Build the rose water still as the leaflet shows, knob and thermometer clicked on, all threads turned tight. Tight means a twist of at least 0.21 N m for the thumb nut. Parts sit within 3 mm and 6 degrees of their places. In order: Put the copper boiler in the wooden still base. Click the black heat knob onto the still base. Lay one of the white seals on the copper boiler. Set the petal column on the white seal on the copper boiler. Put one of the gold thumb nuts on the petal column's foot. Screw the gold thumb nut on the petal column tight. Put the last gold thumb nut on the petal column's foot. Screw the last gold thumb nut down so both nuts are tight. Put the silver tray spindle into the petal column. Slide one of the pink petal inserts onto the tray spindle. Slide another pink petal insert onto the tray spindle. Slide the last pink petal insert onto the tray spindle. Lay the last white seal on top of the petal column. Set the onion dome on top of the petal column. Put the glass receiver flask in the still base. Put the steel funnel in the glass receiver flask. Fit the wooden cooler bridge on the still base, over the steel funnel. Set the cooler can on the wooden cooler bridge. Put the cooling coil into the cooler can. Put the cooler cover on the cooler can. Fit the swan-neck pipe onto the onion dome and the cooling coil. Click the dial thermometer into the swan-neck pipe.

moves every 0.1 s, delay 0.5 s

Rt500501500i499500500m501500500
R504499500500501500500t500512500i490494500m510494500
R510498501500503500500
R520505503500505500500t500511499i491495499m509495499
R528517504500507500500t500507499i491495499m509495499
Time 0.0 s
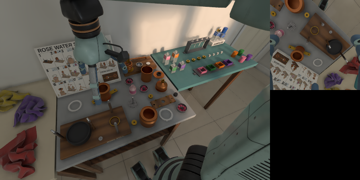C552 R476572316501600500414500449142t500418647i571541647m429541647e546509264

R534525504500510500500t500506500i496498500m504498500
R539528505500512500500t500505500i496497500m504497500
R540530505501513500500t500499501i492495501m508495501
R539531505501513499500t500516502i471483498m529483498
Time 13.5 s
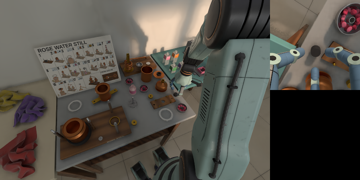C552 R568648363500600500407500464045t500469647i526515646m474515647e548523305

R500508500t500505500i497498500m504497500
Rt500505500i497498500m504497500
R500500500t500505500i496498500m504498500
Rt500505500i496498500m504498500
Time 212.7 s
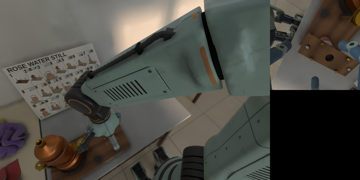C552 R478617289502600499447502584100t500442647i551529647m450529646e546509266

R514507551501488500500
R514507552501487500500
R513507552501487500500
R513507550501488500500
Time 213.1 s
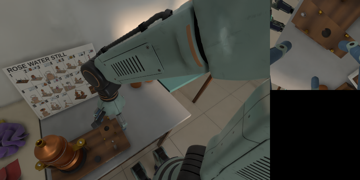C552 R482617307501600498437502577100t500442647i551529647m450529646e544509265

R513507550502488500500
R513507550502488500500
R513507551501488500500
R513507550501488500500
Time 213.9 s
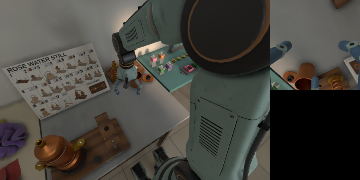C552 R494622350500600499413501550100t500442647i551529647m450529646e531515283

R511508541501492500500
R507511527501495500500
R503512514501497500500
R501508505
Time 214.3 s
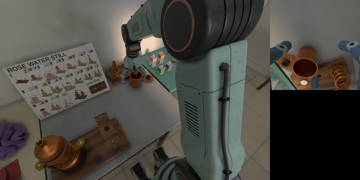C552 R501625375500600499405500533100t500442647i551529647m450529646e527524301

hold
hold
R500500500
R500501500t500506500i496498500m504497500
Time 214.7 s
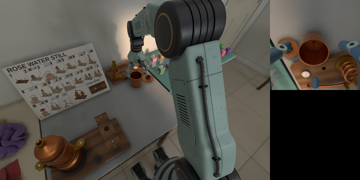C552 R504629387500600499403500525100t500442647i551529647m450529646e527530310

R500509501
R500518502m505497500
R499520502i496498500m505497500
R500517501i496498500m505497500
R500510500i496498500m505497500
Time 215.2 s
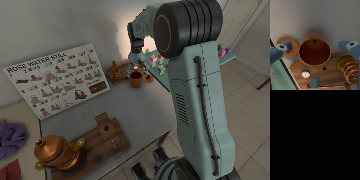C552 R504631388500600500403500524100t500442647i551529647m450529646e527531312

Rt500496500i496498500m505497500
Ri496498500m504498500
R500500500i496498500m504498500
Ri496497500m500500501
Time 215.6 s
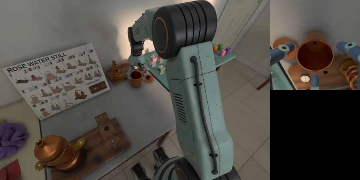C552 R504637388500600500403500524090t500448647i547527647m455526646e526533314

Ri496497500m499500500
Rt500503500i497498500m503498500
Rt500511499i488494497m513493497
Rt500519498i479488494m523487494
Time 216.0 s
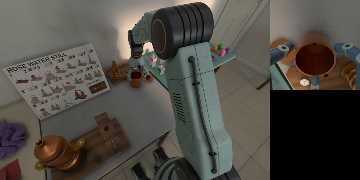C552 R504639388500600500403500524084t500444647i542524647m460523646e526534315

Rt500523496i472484490m529484490
R500499500
R500494500m526486491
R500486499500499500500
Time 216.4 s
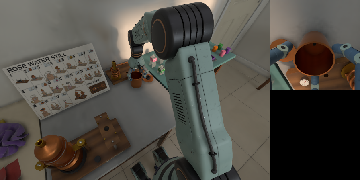C552 R504639388500600500403500524081t500445647i539522647m460522647e526534315

R499474497
R498463494501498500500
R495456485500497500500
R492455475500497500500
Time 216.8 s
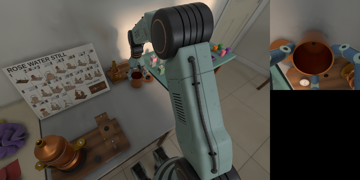C552 R504639388500600500403500524072t500450646i537521646m465520646e526534315

R488462466500497500500
R486469459499496500500
R484478455499496500500
R483484451500497500500
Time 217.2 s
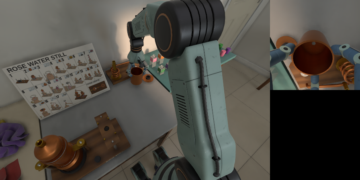C552 R504627386500600500402500522072t500450646i537521646m465520646e527530310

R483488449499496500500
R483489449499496500500
R483490450499496500500
R482491450499496500500
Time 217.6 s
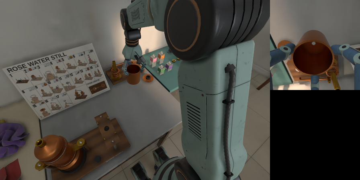C552 R497611369500600501401500516072t500450646i537521646m465520646e529518292

R482491448499496500500
R483490449499496500500
R483490450499496500500
R482491450499496500500
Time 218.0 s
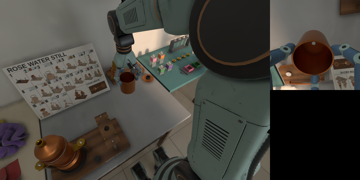C552 R490606347500600501401500510072t500450646i537521646m465520646e534512277

R482491449499497500500
R482491450499497500500
R484494454499497501500
R486499462498498501500
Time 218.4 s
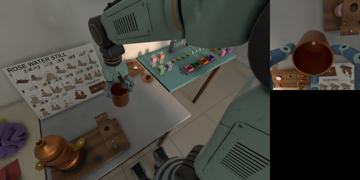C552 R483602328500600501400500505072t500450646i537521646m465520646e539510269

R490507475498498500500
R494512487
R498509496
R500503499
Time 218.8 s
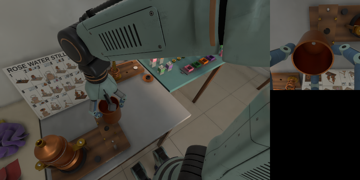C552 R474598304500600501400500500072t500450646i537521646m465520646e548509264

R500500500
hold
hold
hold
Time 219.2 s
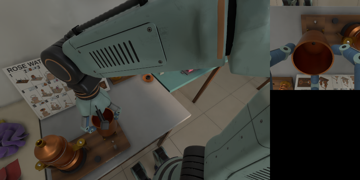C552 R472602297500600500400500498072t500450646i537521646m465520646e547509265

R499500500
R496500500501500500500
R495501501
R497503501501500500500
R499504500
R500504499
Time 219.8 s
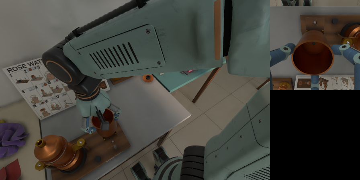C552 R472602297500600500400500498072t500450646i537521646m465520646e547509265

R500504500
R500505500
R500505500
R501504500
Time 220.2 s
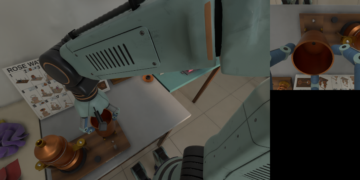C552 R470603297500600501400500498072t500450646i537521646m465520646e546509266

R501504500
R500502500
R500499500
hold
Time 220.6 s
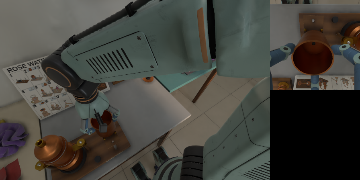C552 R470605297500600501400500498072t500450646i537521646m465520646e545509266

hold
hold
hold
hold
R500500500500501500500t500515498i481488495m519488494
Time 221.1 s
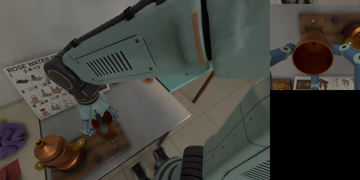C552 R470606297500600501400500498072t500450646i537521646m465520646e545509266

R500500500500502500500t500505500i493496499m507496499
Rt500499500i501501500m499501500
R500499500t500497500i502502500m497502500
R500495500500499500500t500495500i504502500m496502500
R500491500500498500500t500494500i508505500m491506500
R500489499t500498500m493505500
